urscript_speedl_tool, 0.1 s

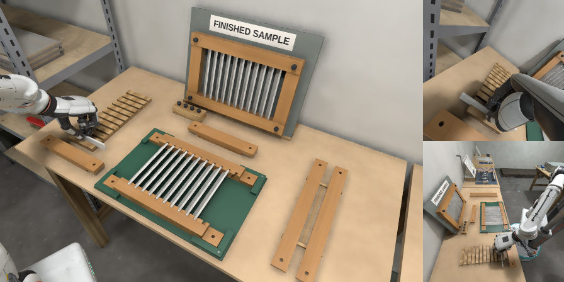R -449 695 722, 0 100 -1, 49 1 87, 0, tips 22 55 176, 35 76 179, 9 77 177, -14 57 90, -30 56 81. Base. Camera 736, 0 71 70, 100 0 0

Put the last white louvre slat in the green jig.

speedl(in_tool([0.004, 0.002, -0.007, 0.00, 0.00, 0.00]), a=5)
rq_move(255)
set_thumb([0.000, 0.000, 0.000])
set_index([0.000, 0.000, 0.000])
set_middle([0.000, 0.000, 0.000])
set_ring([0.001, 0.005, -0.015])
set_little([0.000, 0.000, 0.000])
set_base([0.000, 0.000, 0.00])
